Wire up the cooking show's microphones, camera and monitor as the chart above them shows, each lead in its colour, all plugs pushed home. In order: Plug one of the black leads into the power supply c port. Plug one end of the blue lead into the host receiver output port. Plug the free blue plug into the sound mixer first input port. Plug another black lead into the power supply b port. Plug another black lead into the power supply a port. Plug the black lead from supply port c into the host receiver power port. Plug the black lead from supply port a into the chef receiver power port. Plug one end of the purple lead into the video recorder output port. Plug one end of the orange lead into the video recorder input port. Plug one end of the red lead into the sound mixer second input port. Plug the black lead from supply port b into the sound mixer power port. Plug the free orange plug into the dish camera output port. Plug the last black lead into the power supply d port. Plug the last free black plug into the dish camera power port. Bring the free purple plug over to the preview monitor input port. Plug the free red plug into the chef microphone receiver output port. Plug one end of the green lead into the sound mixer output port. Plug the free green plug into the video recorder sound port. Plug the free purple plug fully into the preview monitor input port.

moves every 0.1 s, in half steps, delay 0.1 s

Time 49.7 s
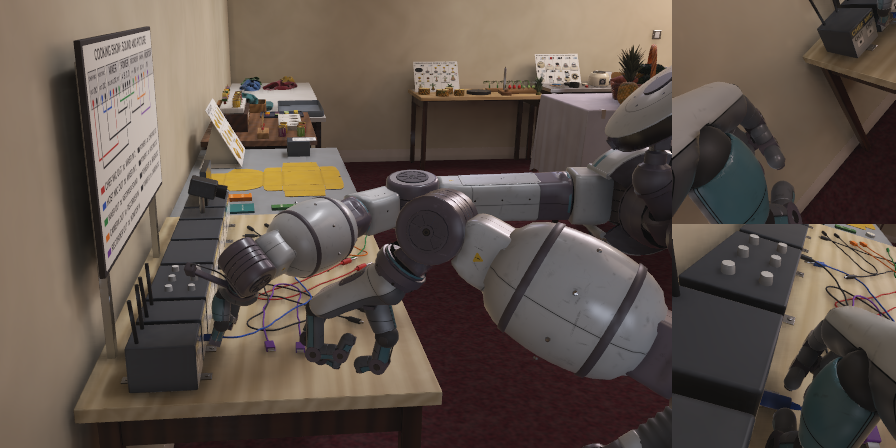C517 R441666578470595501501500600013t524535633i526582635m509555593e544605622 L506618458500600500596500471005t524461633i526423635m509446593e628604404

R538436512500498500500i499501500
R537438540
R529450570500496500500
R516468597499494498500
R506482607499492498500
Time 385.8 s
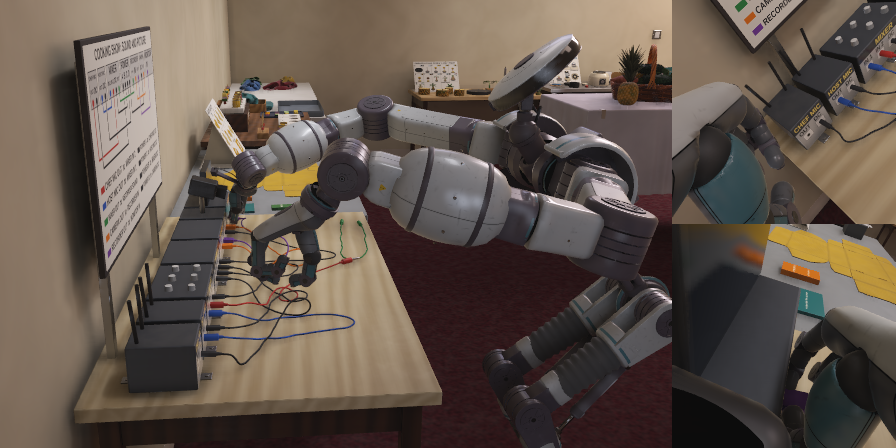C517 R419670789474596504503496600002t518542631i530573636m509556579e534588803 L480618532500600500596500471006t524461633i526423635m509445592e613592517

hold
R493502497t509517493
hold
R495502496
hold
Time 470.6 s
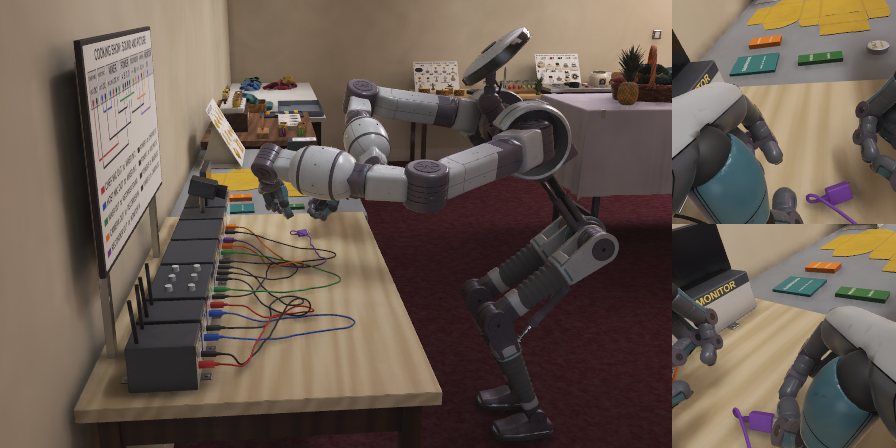C517 R484663777442575468451500587000t524548633i528565635m509554585e524583873 L462657766530594517550500413016t524467633i526417635m509445593e561616695

hold
R486514498
R471526491
R466534487
R469532488
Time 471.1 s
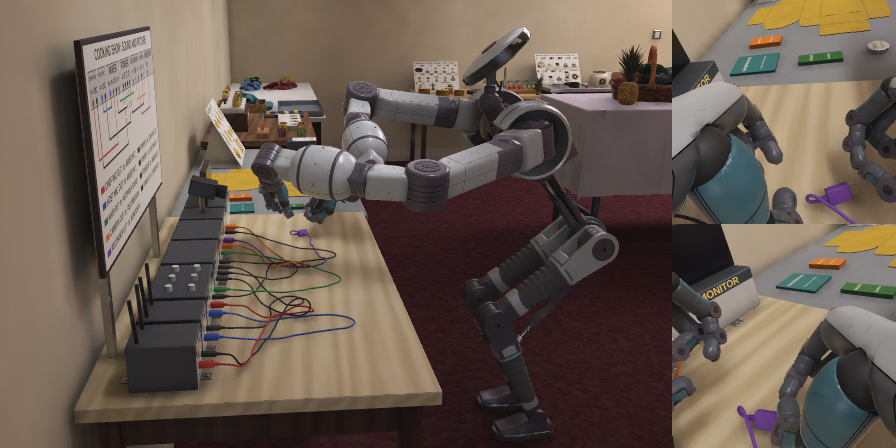C517 R481666776442574467451500587000t524548633i528565635m509554585e523585872 L462657766530594517550500413016t524467633i526417635m509445593e561616695

R481532494
R490528497
R496524501
R497520500e500508493
Re501498494
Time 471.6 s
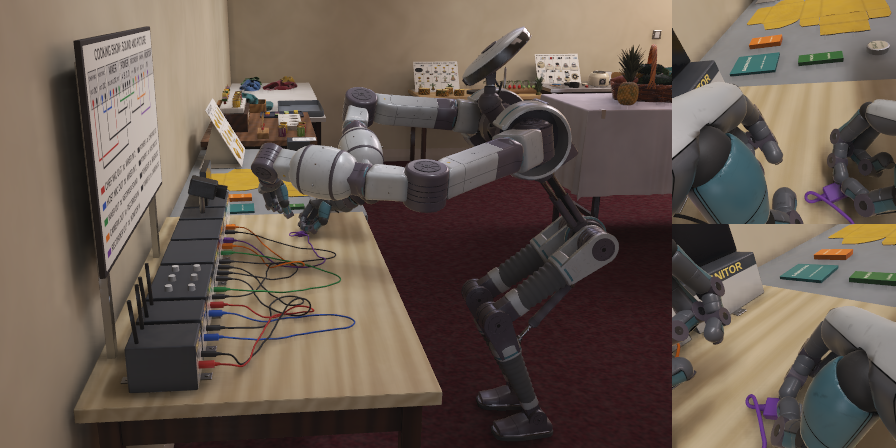C517 R477673774442574467451500587000t524549632i528565635m509554585e523590870 L462657766530594517550500413016t524467633i526417635m509445593e561616695

R498508501t501508497i502492496m500500501
Rt501515492i503486491m500500499
Rt502518490i504482488m500501497
Rt502518490m500500496
R496506505501492502500m500500496 L500502500500494500500
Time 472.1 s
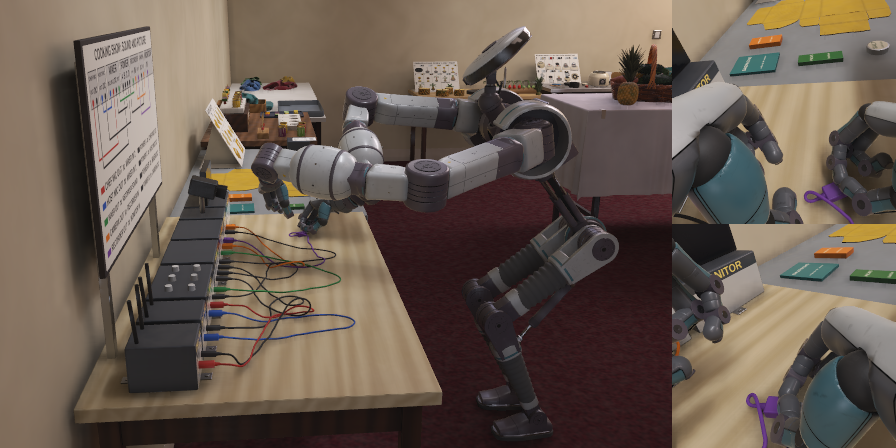C517 R477674774442574467451501587000t525550631i528564634m509555583e523589869 L462657766530594517550500413016t524467633i526417635m509445593e561615695

R495504511501484502500m500501497 L502500499500484500500
R492504516502476499500 L503500498500476500500
R492504516502472499500m500501498 L505500496500472500500
R490504520500470500500t502514493i503487492m500501497 L506502498500470500500
R490504520500466500500t501509495i502491494m500501497 L506502498500466500500
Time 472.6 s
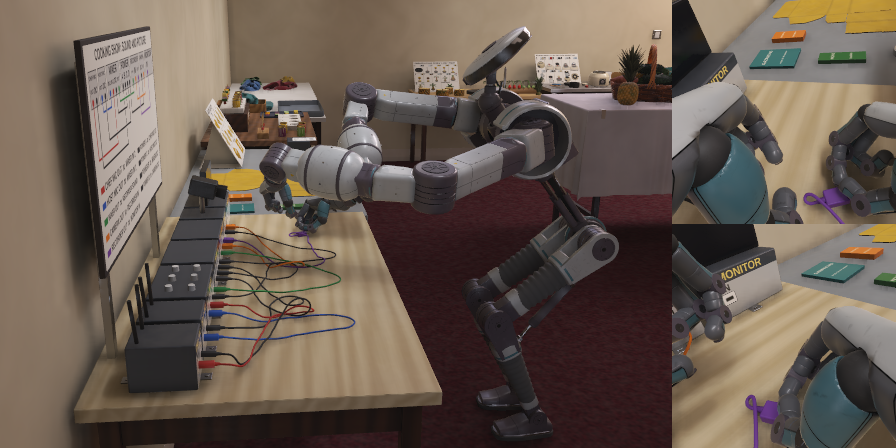C517 R476674776448574458436500577000t525551631i528564634m509556579e523587877 L463657766526594522564500423016t524467633i526417635m509445593e565615690

R487504519500462500500t501505497i502495497m500501497 L507500500501464502500e539488462
R486504518500462500500t500500499i501499499m500501497 L509500499501464502500
R487500519500460500500t500497501i500502501m500500499 L510498497500462500500
R489498518499460498500m500499504 L512498499500462500500
R486498518499460498500m500498507 L511500502500462500500
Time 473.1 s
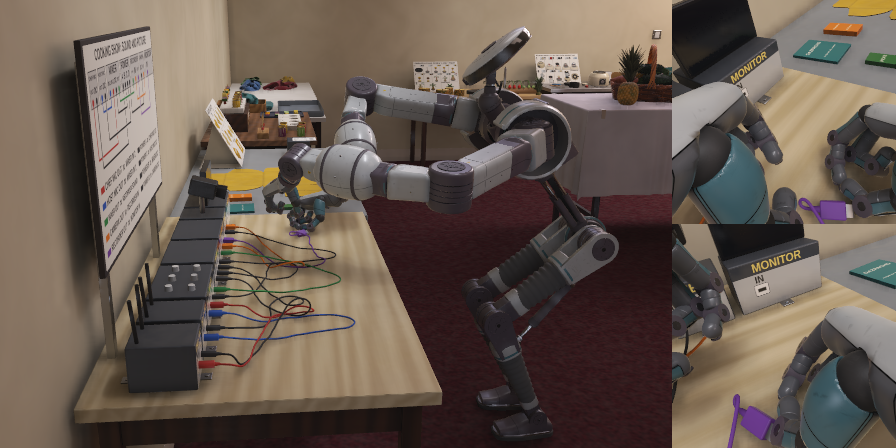C517 R473674780464574444415499553000t524548632i529566635m509557575e524583894 L465657766518594529585499448016t524467633i526416635m509445593e575613681

R485500516499460498500t500503498i500497498m500498507e514488564 L511502505501462502500e531482475
R483498515500462500500t501511494i502490493m500499505e514490557 L510500503501464502500e526478478
R485498513500464500500t503518490i504484489m500500501e513506559 L511498505501466502500
R488498511497466500500t502513493i502488492m500500496e512528561 L511500505500468500500
R488498511497470500500t501507496i500493496m500500496e511534556 L509500506500470500500
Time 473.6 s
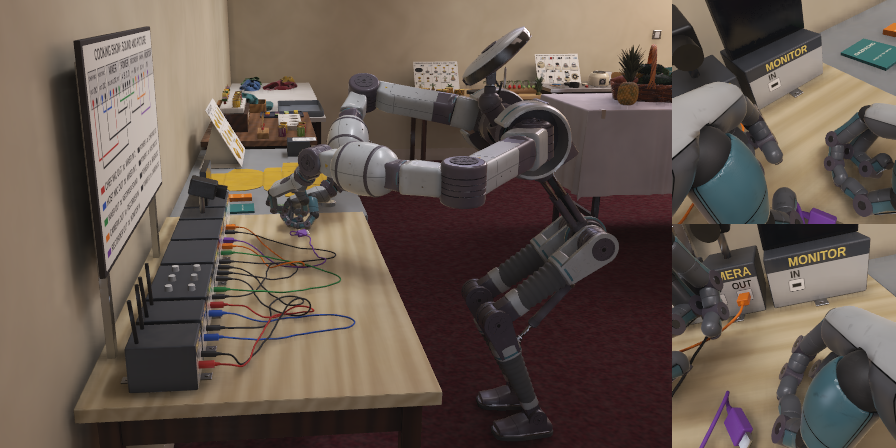C517 R470674783485575435403500523000t523551630i529564633m509555583e528582909 L467657766507594534598500478016t524467633i526417635m509445593e582608675

R490500510500474500500t502503498i502497498m500500497e510536547 L508500504499474498500
R490498507500478500500t501498500i501501500m500501497e507532534 L507500503498480501500
R495500504497486500500t500496501i499504502e505518521 L504500499498488501500
Rm500500501
R500500500m500499504 L500500500
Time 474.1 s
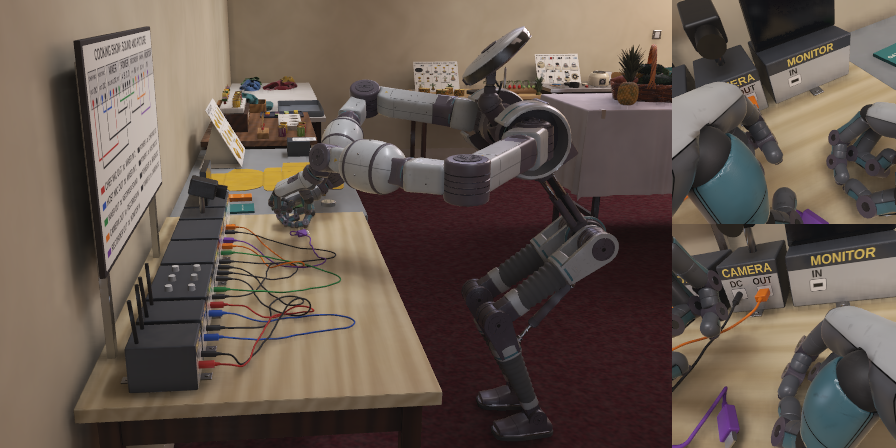C517 R469674784497574433400500504000t524548631i529566634m509556577e530588919 L468657767501594534600500496016t524467633i526417635m509445593e584607674

Rt501507497i501493496m500499506
R498496501500502500500t502515493i502486491m500500504
R501478504500508500500t503518491i502483489m500501500 L497500500500508500500
R504458505500516500500t503512494i503489493m500500496 L496500498500516500500
R511456502498524501500t502508496i502493496m500500496 L493500497500524500500
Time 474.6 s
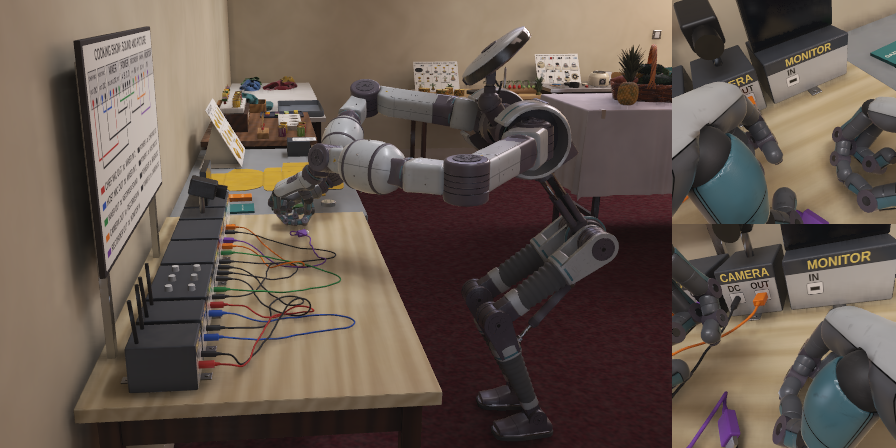C517 R469671785495574433400500508000t523551630i528564633m509555582e530588919 L468657767502594534600500492016t524467633i526417635m509445593e584607674

R521468495498528501500t502503498i502497498m500500497 L492500496500528500500
R527480490498532501500t501498501i501501501m500501497 L489502495502532499500
R531486488498536501500t500496502i500504502e487504465 L489502495502534499500
R532490486497536500500t500496501m500500501e485500456 L490500497500534500500
R532488486498536501500m500499505 L490500497500532500500
